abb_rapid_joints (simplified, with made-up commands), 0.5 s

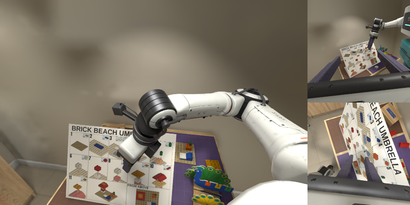R joints 72 53 -68 135 -109 92 60, 397 -159 225, 32 13 -94, 32 -95 -2, 40. L joints 4 42 34 111 123 -93 134, 378 271 377, 27 -95 -16, -96 -28 4, 128. Torso joints 389. Base. Head -37 32. Camera 141 -54 620, 68 -51 -53, -60 -80 0
T_ROB_R: MoveAbsJ [72.5,52.8,-67.9,135.4,-109.1,92.0,59.7], v10, fine, tool0;
T_ROB_R: g_MoveTo 39.6;
T_ROB_L: MoveAbsJ [3.8,41.7,34.1,111.2,123.4,-92.9,134.2], v10, fine, tool0;
T_ROB_L: g_MoveTo 128.0;
Set_torso [389.1];
Set_base [0.0,0.0,0.0];
Set_head [-36.9,32.1];

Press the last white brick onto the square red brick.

T_ROB_R: MoveAbsJ [57.8,53.0,-79.9,138.9,-127.4,77.9,40.9], v300, fine, tool0;
